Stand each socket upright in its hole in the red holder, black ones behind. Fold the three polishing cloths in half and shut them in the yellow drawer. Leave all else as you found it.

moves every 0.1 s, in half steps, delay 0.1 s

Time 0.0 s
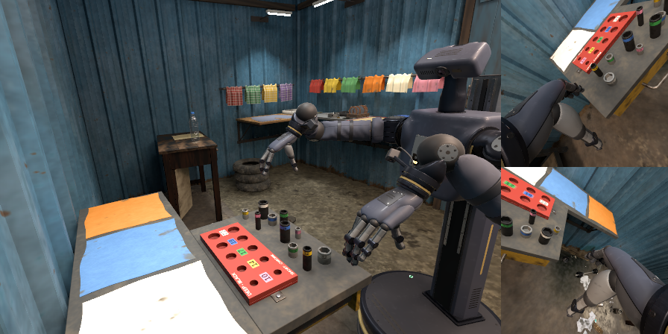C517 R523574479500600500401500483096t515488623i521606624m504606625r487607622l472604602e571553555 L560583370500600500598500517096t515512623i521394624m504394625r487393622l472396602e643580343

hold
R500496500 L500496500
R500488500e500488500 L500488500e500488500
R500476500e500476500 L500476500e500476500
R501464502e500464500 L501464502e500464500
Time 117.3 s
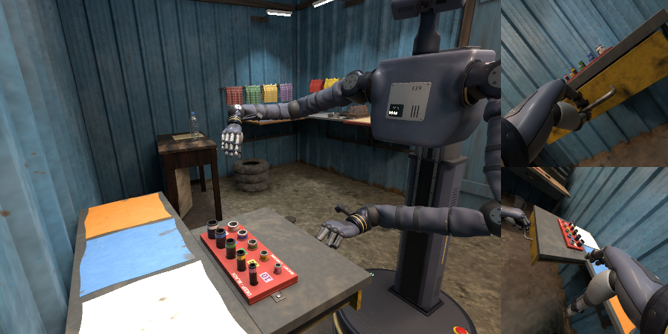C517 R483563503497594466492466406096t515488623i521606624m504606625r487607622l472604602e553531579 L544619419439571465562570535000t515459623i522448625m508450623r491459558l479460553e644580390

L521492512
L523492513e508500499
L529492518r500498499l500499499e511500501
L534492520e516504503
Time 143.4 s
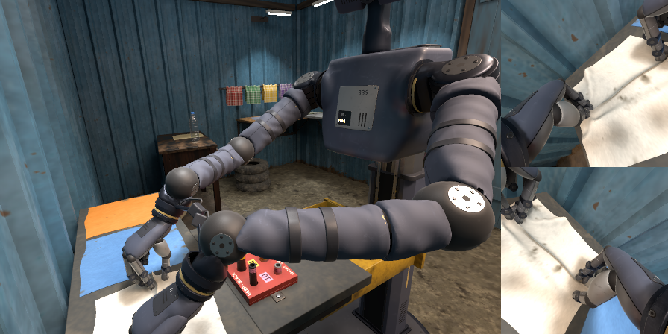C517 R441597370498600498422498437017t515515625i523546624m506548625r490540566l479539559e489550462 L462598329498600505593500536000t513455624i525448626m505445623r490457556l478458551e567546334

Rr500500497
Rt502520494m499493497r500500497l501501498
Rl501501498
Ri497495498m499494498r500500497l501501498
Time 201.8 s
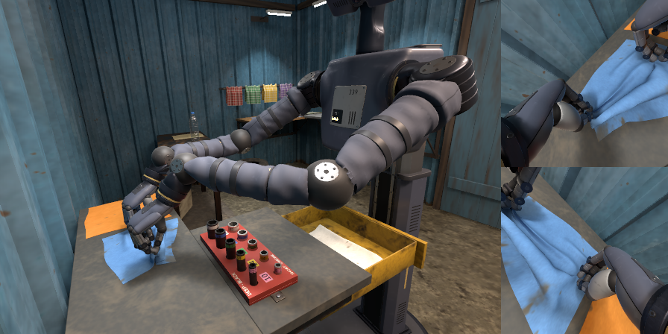C517 R412598431499600499424499435000t516538622i522553624m505549623r490542556l478542551e488550502 L435591390499600500594500533000t518462624i523450626m505462620r490457556l478458551e533545366

R503500501i499493497m501493497
R503494501
R502490499t501515495m500493497
R500484500i499492497
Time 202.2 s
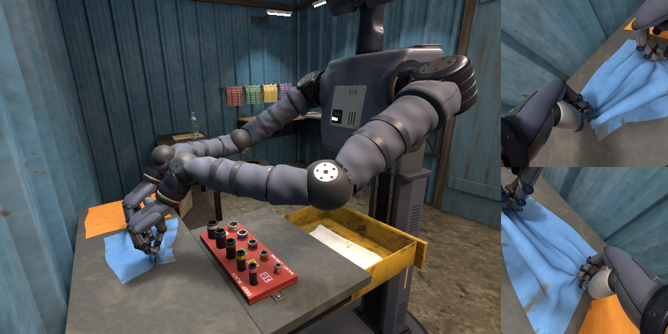C517 R413597431500600500424500435000t516542621i523553624m506547623r489543556l478542551e488550503 L435591390500600500594500533000t518462624i523450626m505462620r490457556l478458551e533545366

R500482500m499494497
R500482500t501511496
R500484500i498492497m500495498e493490504
R498486501t499495503i500500501m501502503r501498510l501497509
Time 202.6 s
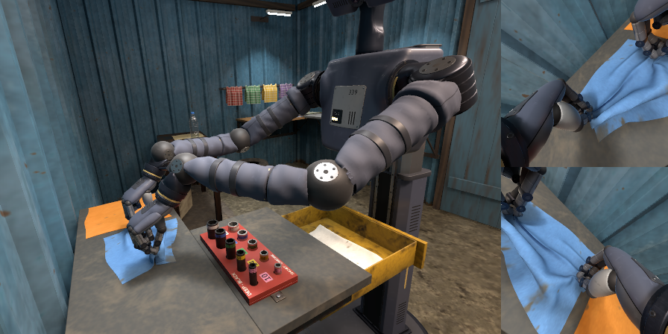C517 R413594431500600499424500435000t516545621i523552624m505544622r489543556l478542551e487549503 L435591390500600500594500533000t518462624i523450626m505462620r490457556l478458551e533545366

R500490500t499496503i500498501m501502503
Rt498498503m500506503 L500500500
Rt498500501
Rm500504500l500501500
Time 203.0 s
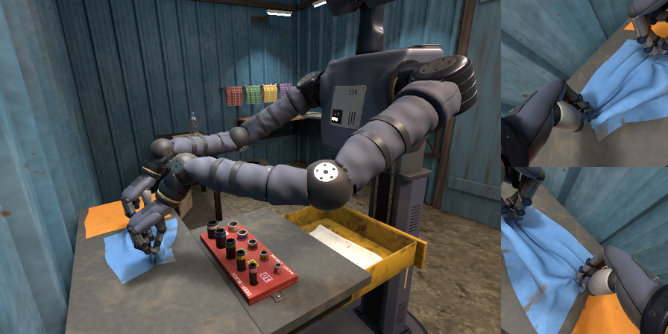C517 R413592431500600499424500435000t517543624i524552626m506546624r490541566l479539560e487548504 L435591390500600500594500533000t518462624i523450626m505462620r490457556l478458551e533545366

Rt498500499i499496499m500502500r500500498l500501498
Rt498501499m500501500r500500497
hold
Rt498496500i500502499m501506501r499500500
Rt498489501i501509501m501513502r500500502l500500501
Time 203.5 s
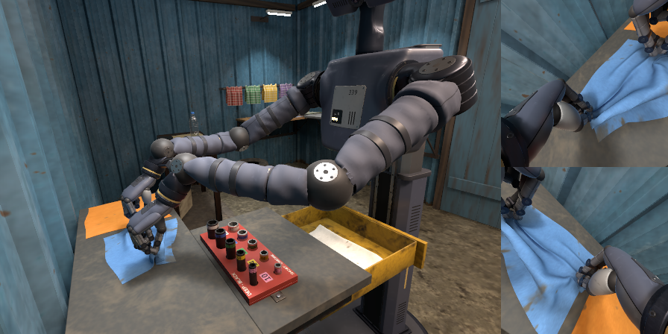C517 R413592431500600500424500435000t517543623i524552626m506547624r491541563l479540558e487548504 L435591390500600500594500533000t518462624i523450626m505462620r490457556l478458551e533545366

Rt498484501i501512500m501518502r500500502
Ri500513500m500514501r500500502
Ri499507499l500500501
hold
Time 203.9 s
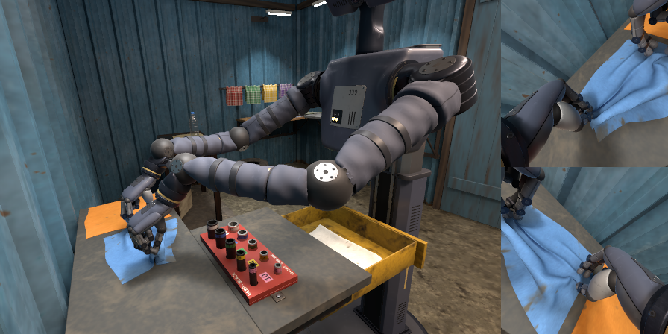C517 R413592431500600500424500435018t515530624i525563626m507564625r490541565l479540559e487548504 L435591390500600500594500533000t518462624i523450626m505462620r490457556l478458551e533545366

hold
hold
hold
R500506500
R500514500
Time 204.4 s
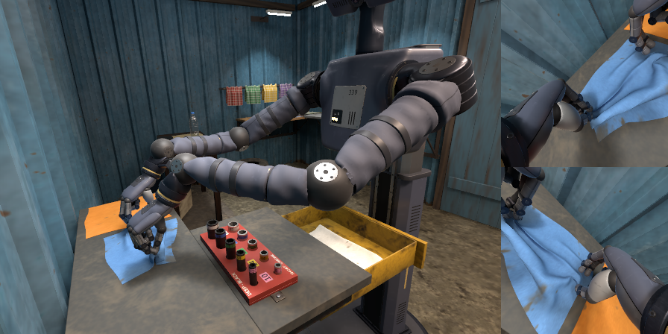C517 R413592431500600499424500435024t515527624i524566625m506567626r490541566l478540559e487548504 L435591390500600500594500533000t518462624i523450626m505462620r490457556l478458551e533545366

R501520502
R501520502501502502500
R500516500
R502512499
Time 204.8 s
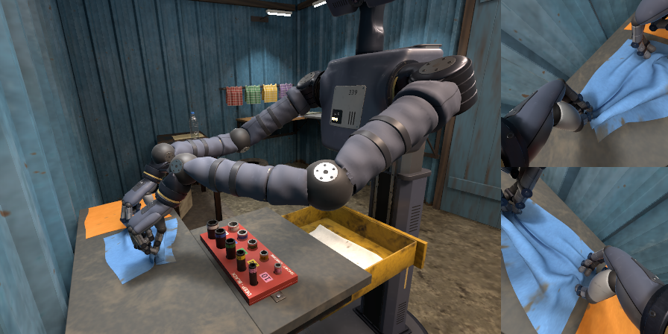C517 R413596431499600500424499435024t515527624i524566625m506567626r490541566l478540559e487549504 L435591390500600500594500533000t518462624i523450626m505462620r490457556l478458551e533545366

R500510500
R500508500
hold
R500506500
hold
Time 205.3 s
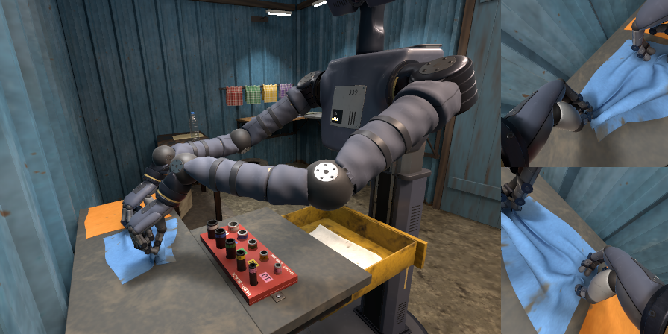C517 R413598431499600500424499435024t515527624i524566625m506566625r490541566l478540559e488550503 L435591390499600500594500533000t518462624i523450626m505462620r490457556l478458551e533545366

hold
Rt500491500i500509500m500509500
Rt501481500i500519499m500519499
Rt501478500i499521499m500521499
R503504501t501479500i499516499m499517499
Rt500483499i500502500m500503500
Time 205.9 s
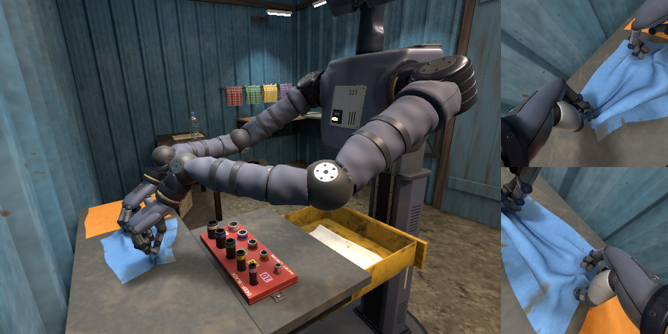C517 R413598431499600500424499435050t515517624i524582625m506582625r490541566l478540559e488550503 L435591390500600500594500533000t518462624i523450626m505462620r490457556l478458551e533545366

Ri501496501m500496501
Rt500507500i500495501m500497501
Rt500521500i500494501m500495500r500500497l501500498
Rt501530498i499491500m500491499
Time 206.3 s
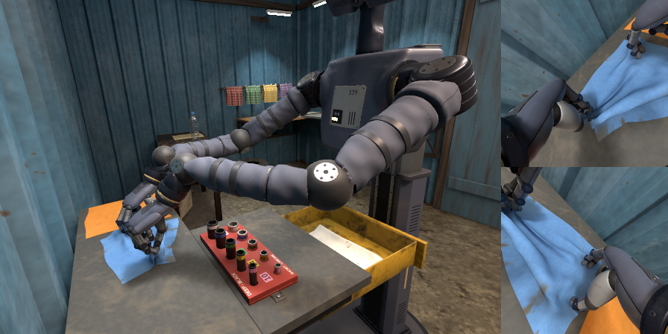C517 R413598431499600500424499435066t515504623i524584625m506587625r490541566l478540559e488550503 L435591390500600500594500533000t518462624i523450626m505462620r490457556l478458551e533545366

Rt501526497r500500497l501500497
Rt501518497i500492499m500493499r500500497
Rt500506499i500493499m500495500l500500498
Rt500498501r500500497l500500498
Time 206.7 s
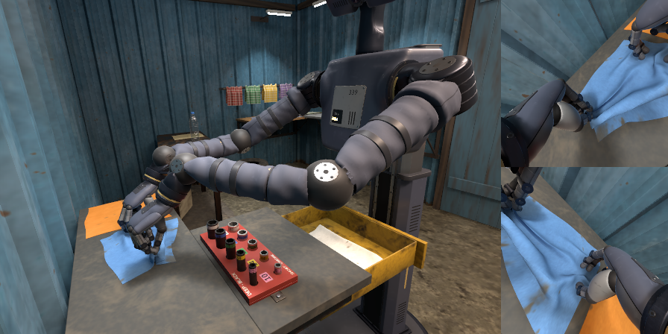C517 R413598431499600500424499435029t516533622i523577625m506578624r490540562l479540557e488550503 L435591390500600500594500533000t518462624i523450626m505462620r490457556l478458551e533545366

Rt499481503i500503500m500502501r500500505l500500502
Rt499477503i500509500m500508501r500500505l500500502
Ri500510501
Rt499484500i500507500l500500502
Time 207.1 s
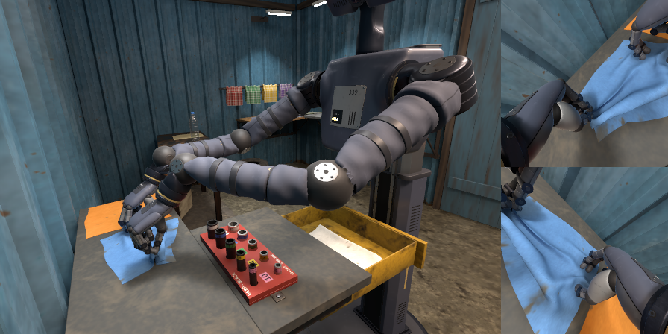C517 R413598431499600499424499435038t515524624i523578625m506577625r490540565l479540557e488550503 L435591390500600500594500533000t518462624i523450626m505462620r490457556l478458551e533545366

Rt500486500i500501500
Rt500487500i500498500
Rt500489500
Rt500490500
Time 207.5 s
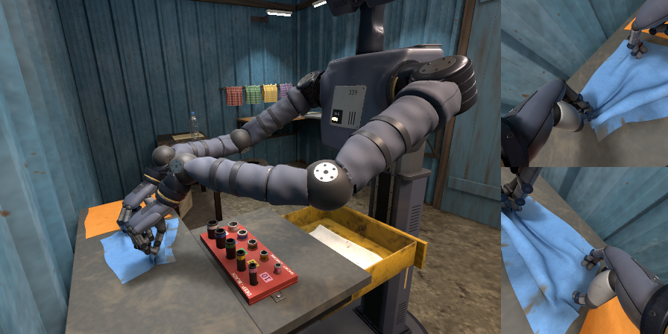C517 R413598431499600500424499435054t515513624i523583625m506582625r490540566l479539559e488550503 L435591390500600500594500533000t518462624i523450626m505462620r490457556l478458551e533545366

hold
hold
Rt500499500i500497499m500497500
Rt500504500i500496499m500495500
Rt500505500i500495500
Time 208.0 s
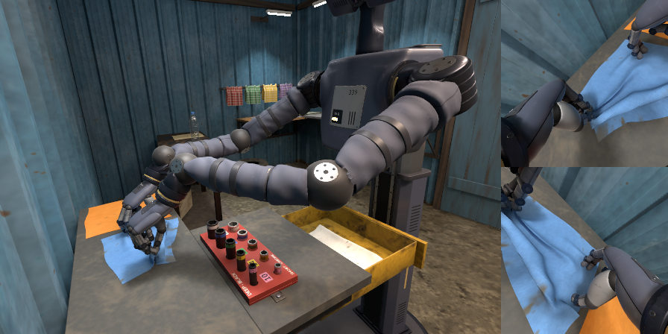C517 R413598431499600500424499435056t515509624i523581625m506581625r490540566l479539559e488550503 L435591390500600500594500533000t518462624i523450626m505462620r490457556l478458551e533545366

Rt500506500i500496500m500495500
Ri500496500m500495500
Rt500505500i500496500m500495500
Rt500501500i500496500m500495500
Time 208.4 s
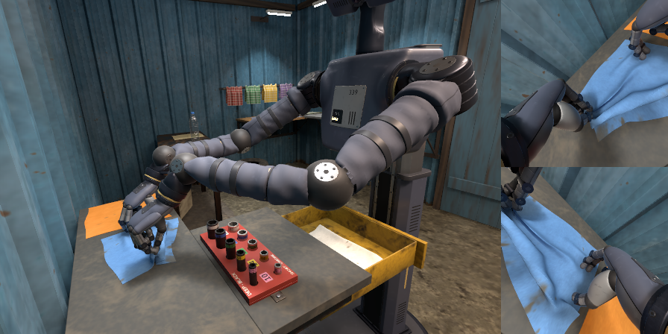C517 R413598431499600500424499435049t515511624i523575625m506577625r490540566l479539559e488550503 L435591390499600500594500533000t518462624i523450626m505462620r490457556l478458551e533545366

Ri500496500m500495500
Ri500496500m500495500
Ri500496500m500495500
Rt500501500i500496500m500494499
Ri500496500
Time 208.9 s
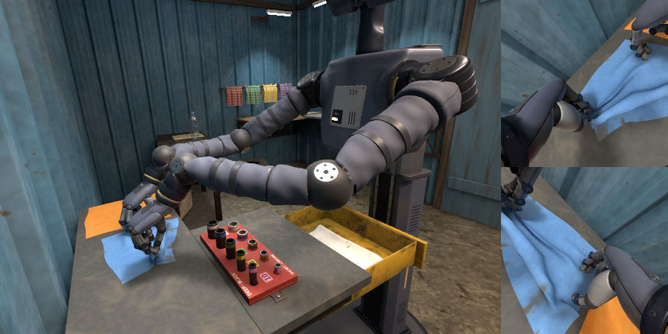C517 R413598431499600500424499435045t515511624i523569625m506573626r490540566l479539559e488550503 L435591390500600500594500533000t518462624i523450626m505462620r490457556l478458551e533545366

Ri500496500m500494499
Ri500496500m500496500
Ri500496500m500496500
Ri500495500m500496500
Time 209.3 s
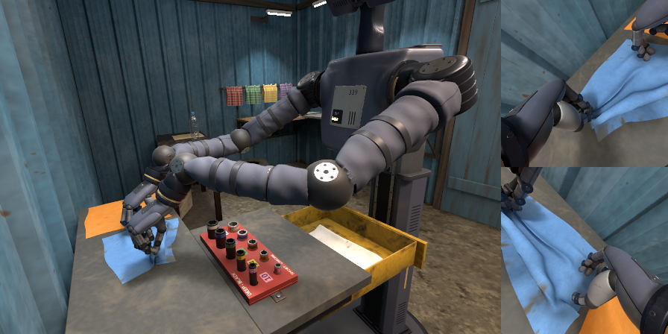C517 R413598431499600500424499435040t515511624i523567625m506567625r490540566l479539559e488550503 L435591390500600500594500533000t518462624i523450626m505462620r490457556l478458551e533545366

Ri500494500m500496500
Ri500494499m500496500
Ri500498499m500496500
Rm500496500
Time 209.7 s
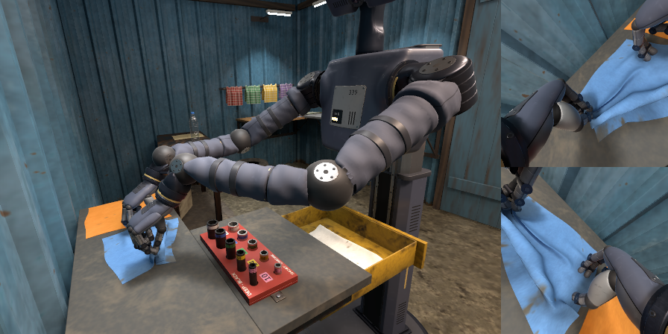C517 R413597431499600499424499436036t515512624i524564626m506562625r490540566l479539559e488550503 L435591390500600500594500533000t518462624i523450626m505462620r490457556l478458551e533545366

Rm500496500
Rm500496500
Rm500496500
Rm500496500
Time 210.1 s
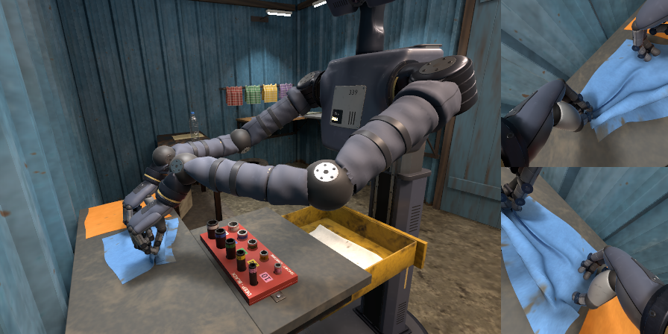C517 R413598431499600500424499435033t515512624i524565625m506557625r490540566l479539559e488550503 L435591390500600500594500533000t518462624i523450626m505462620r490457556l478458551e533545366

Rm500496500
Rm500495500
Rm500495500
Rm500495500
Rt501508500i500499500m500498499
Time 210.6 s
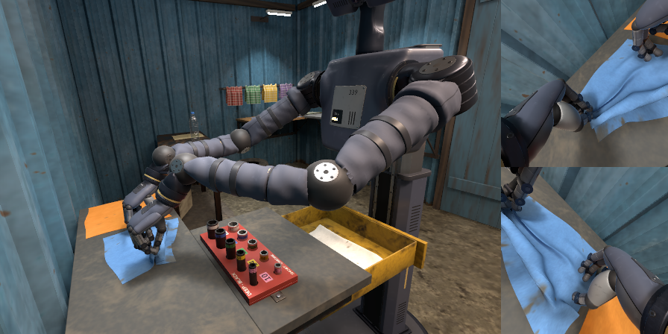C517 R413597431499600500424499435031t515512624i524564625m506552626r490540566l479539559e488550503 L435591390500600500594500533000t518462624i523450626m505462620r490457556l478458551e533545366

Rt501517499i499495499m499495497r500500498l500500499
Rt502524496i499491497m499491494r500500497l500500497
Rt502526495i498489497m499490495l501500497
Rt501520495i499491498m499492497r500500497
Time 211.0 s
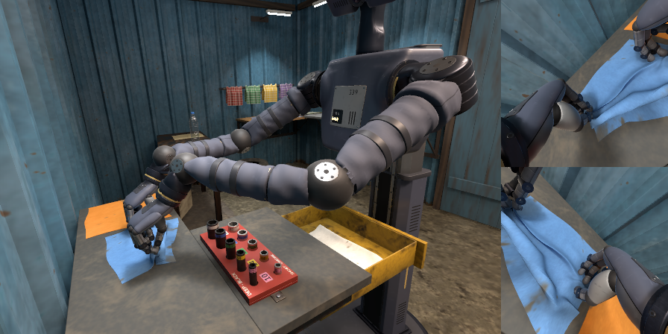C517 R413598431499600500424499435007t516529623i523557623m506545622r490540564l478540557e488550504 L435591390499600500594500533000t518462624i523450626m505462620r490457556l478458551e533545366

Ri499493499m499493499r500500497l501501498
Rt501512497i500495499m499493498l500501498
Rt501513496i499494499r500500497l500500498
Rt501516495i499493498l500500498
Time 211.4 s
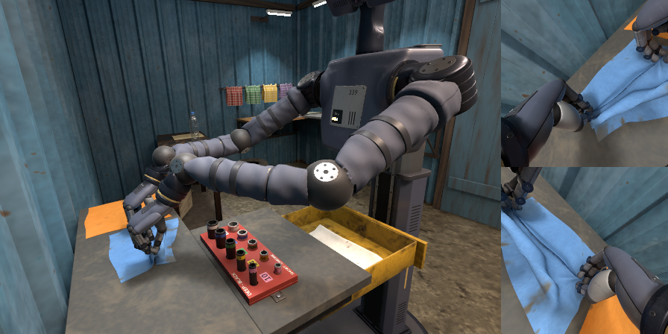C517 R413598431499600500424499435000t517532623i522551623m507543623r490540561l479540555e488550503 L435591390500600500594500533000t518462624i523450626m505462620r490457556l478458551e533545366

Rr500501497l500501498
Rt500517495i499493498l500501498
Rr500501498l500501498
R500502500i499493498r499501498
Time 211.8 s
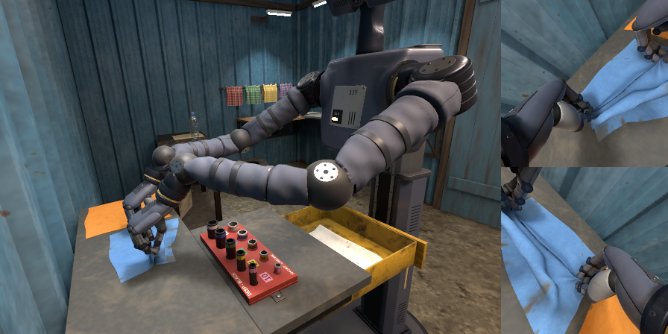C517 R413598431499600500424499435000t517532623i523550624m507544624r490541558l478541552e488550503 L435591390500600500594500533000t518462624i523450626m505462620r490457556l478458551e533545366

R500500500t500518494i499492497
R502498499r499501499
R502496499i498492497r500502499
R500492500
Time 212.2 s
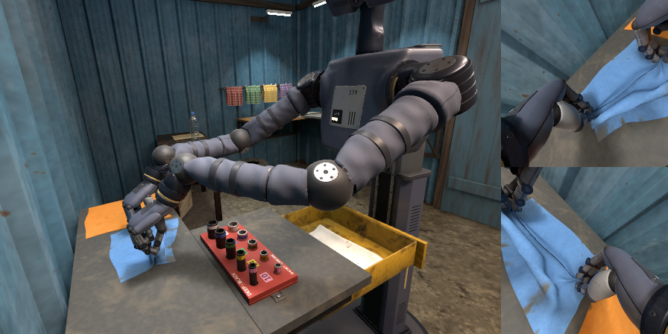C517 R413597431499600500424499435000t517533623i524549624m507544624r490542556l478541551e488550503 L435591390500600500594500533000t518462624i523450626m505462620r490457556l478458551e533545366

R500488500
R500486500t500518494
R501484502
R501482502
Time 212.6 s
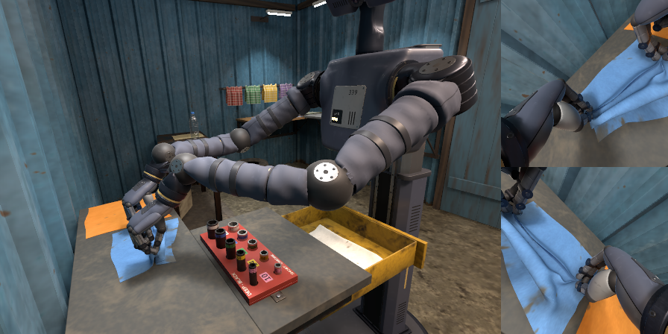C517 R413595431499600500424499435000t517533623i523548624m507544624r490543556l478541551e488550504 L435591390500600500594500533000t518462624i523450626m505462620r490457556l478458551e533545366

R500482500
R500484500t500518494
R500486500i498493497
hold
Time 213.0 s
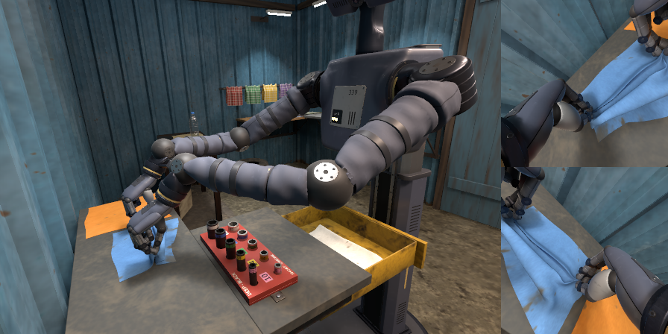C517 R413592431499600500424499435000t517533623i523548624m507544624r490543556l478541551e487549504 L435591390500600500594500533000t518462624i523450626m505462620r490457556l478458551e533545366

hold
R500500500
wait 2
R500496500 L500498500
R500494500 L500494500
R500488500 L500488500
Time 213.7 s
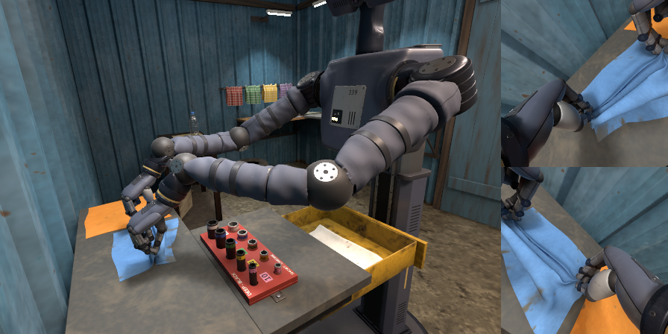C517 R413591431499600500424499435000t517533623i523548624m507545624r490543556l478541551e487548504 L435591390500600500594500533000t518462624i523450626m505462620r490457556l478458551e533545366

R500484500 L502482499
R502476499 L503476501
R502472499 L503470501
R500468500 L503468501
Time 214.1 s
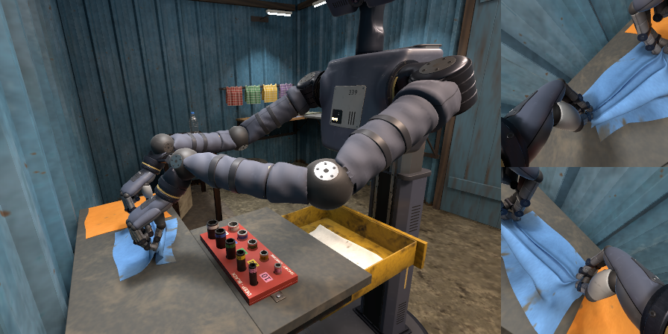C517 R413587431499600500424499435000t517533623i523548624m507545624r490543556l478541551e486547505 L435588390499600500594500533000t518462624i523450626m505462620r490457556l478458551e533544366

R501466502 L502468499
R502466499 L502468499
R500466500 L501466502
R501466502 L503466501
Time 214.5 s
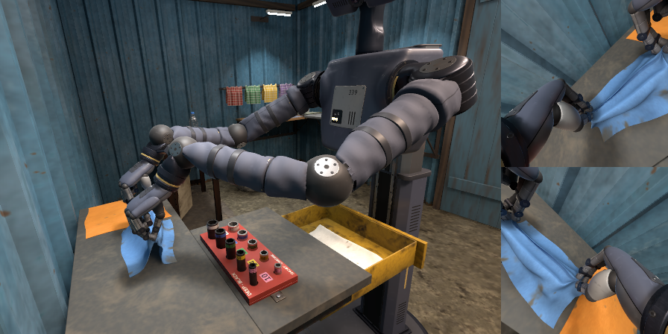C517 R413581431499600500424499435000t517533623i523548624m507545624r490543556l478541551e485545505 L436581391499600500594500533000t518462624i523450626m505462620r490457556l478458551e533542365

R501466502 L503464501
R500468500 L503466501
R500466500 L501468502
R500466500 L501468502
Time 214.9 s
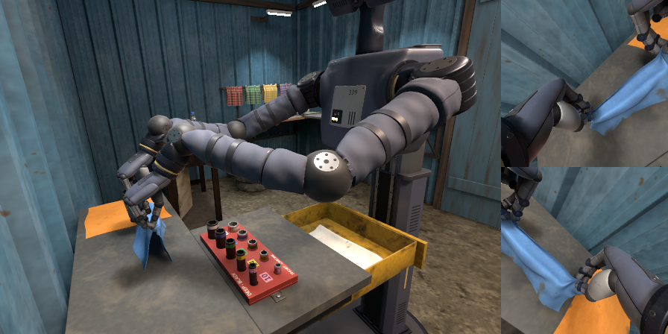C517 R413574431499600500424499435000t517533623i523548624m507545624r490543556l478541551e484542505 L436574391499600500594501533000t518462624i523450626m505462620r490457556l478458551e532540364

R501466502 L503466501
R503466501 L503466501
R502466499 L503466501
R500466500 L503466501
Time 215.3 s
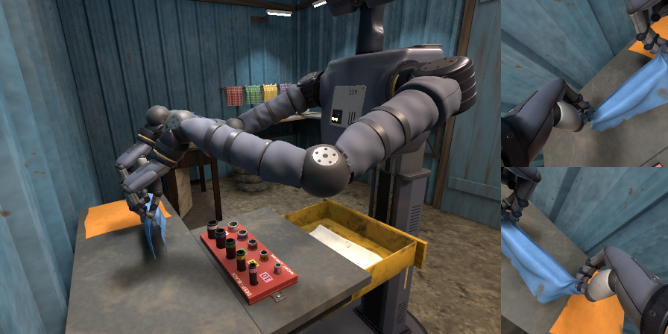C517 R413566431499600500424499435000t517533623i523548624m507545624r490543556l478541551e482540505 L436567391499600500594500533000t518462624i523450626m505462620r490457556l478458551e531537363

R500468500 L503466501e494478494
R502466499 L503466501
R502466499 L502466499
R500468500 L503468501
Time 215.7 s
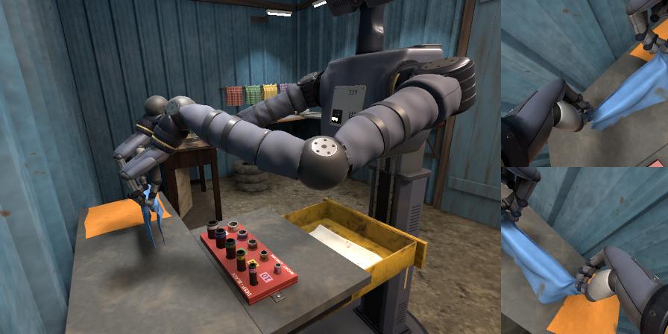C517 R413559431499600500424499435000t517533623i523548624m507545624r490543556l478541551e481536505 L437559391499600500594501533000t518462624i523450626m505462620r490457556l478458551e529533362

R500468500 L501468502
R500472500 L501472502
R503478501e495486504 L502480499
R500486500e497488505 L502486499
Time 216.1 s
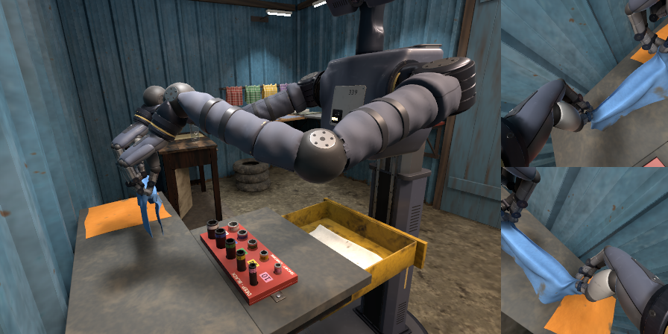C517 R413553431499600500424499435000t517533623i523548624m507545624r490543556l478541551e480534504 L437553392499600500594500533000t518462624i523450626m505462620r490457556l478458551e528530362

R500490500 L500490500
hold
hold
hold
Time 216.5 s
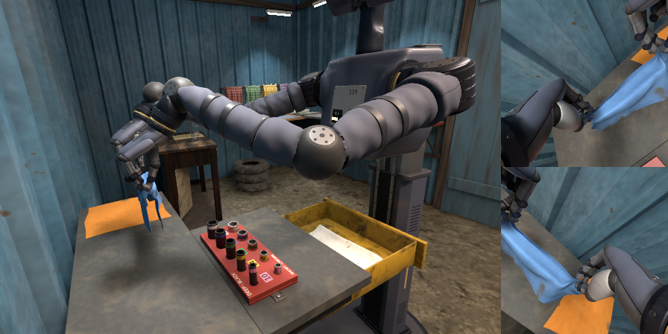C517 R413551431499600500424499435000t517533623i523548624m507545624r490543556l478541551e479532505 L437551392500600500594500533000t518462624i523450626m505462620r490457556l478458551e528529362

hold
hold
hold
hold
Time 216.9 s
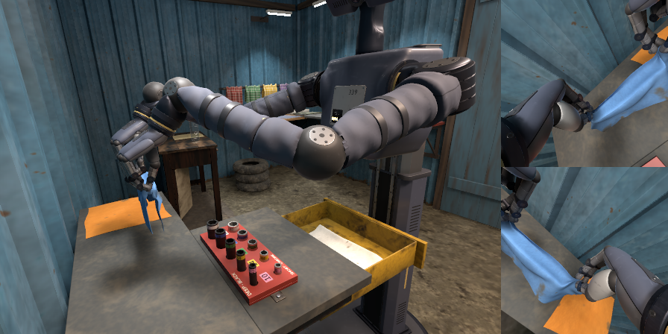C517 R413551431499600500424499435000t517533623i523548624m507545624r490543556l478541551e479532505 L437551392500600500594500533000t518462624i523450626m505462620r490457556l478458551e528529362

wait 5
R503498501 L504498499
R506496500 L508496499
R515492499 L515492499
R521488499 L521488499
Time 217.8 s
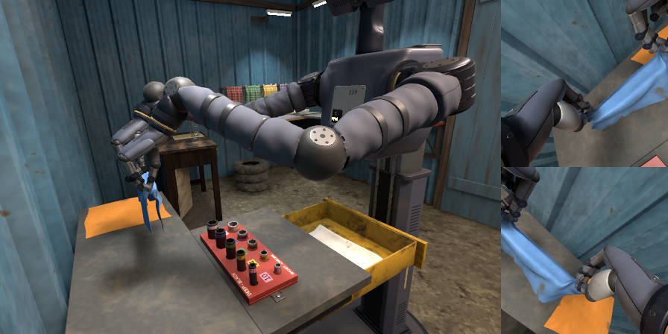C517 R414550431499600500424499435000t517533623i523548624m507545624r490543556l478541551e479532505 L438551391500600500594500533000t518462624i523450626m505462620r490457556l478458551e528529362

R530484501 L529484499
R535482499 L535482499
R542484499 L541484497
R546486497 L545486495500502500500
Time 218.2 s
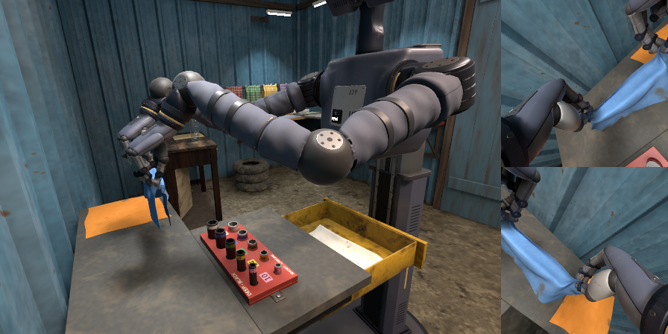C517 R420547431499600500424499436000t517533623i523548624m507545624r490543556l478541551e480532507 L443548391499600500594501533000t518462624i523450626m505462620r490457556l478458551e530530358

R552490497499502498500 L547490495500504500500
R554492499499506498500 L547494495499506498500
R556496498500506500500 L549498494499506498500
R558498497500506500500 L549498494501506497500
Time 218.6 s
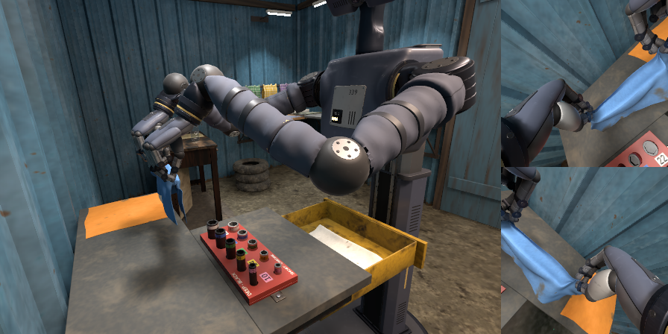C517 R430545431499600499422499437000t517533623i523548624m507545624r490543556l478541551e481535510 L453545390499600500595501531000t518462623i523450626m505462620r490457556l478458551e535532353

R558500497500506500500 L548498492502506499500
R558500495500506500500 L548500492500506500500e526508470
R556500496501504497500 L548502492499506498500
R556500498501504497500 L548500492499506498500
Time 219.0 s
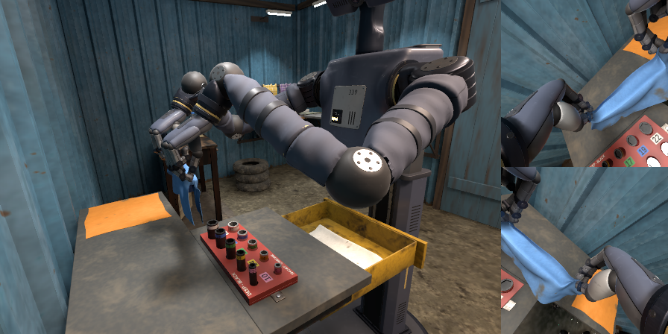C517 R443545430498600499419498441000t517533623i523548624m507545624r490543556l478541551e482538512 L464545389499600500596501526000t518462623i523450626m505462620r490457556l478458551e540535347

R556500498500506500500 L548498492
R556500498500506500500 L548500492500504500500
R552500497 L542498494500506500500
R544500498501504497500 L536500494
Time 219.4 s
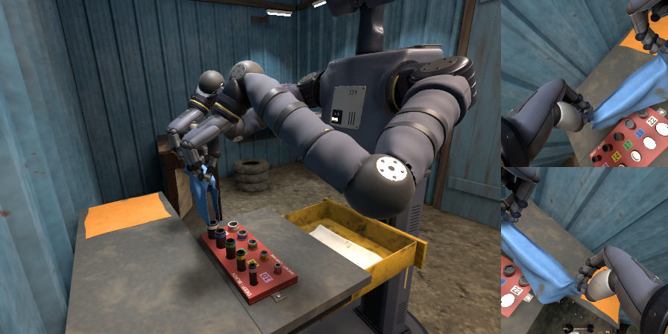C517 R454545430499600499417498444000t517533623i523548624m507545624r490543556l478541551e483540512 L474545387499600500597501523000t518462623i523450626m505462620r490457556l478458551e546537341

R533500497 L528500495501504497500
R527500497500502500500e499496498 L522500497
R519500500500502500500 L516500499500502500500
R511498501 L510500499
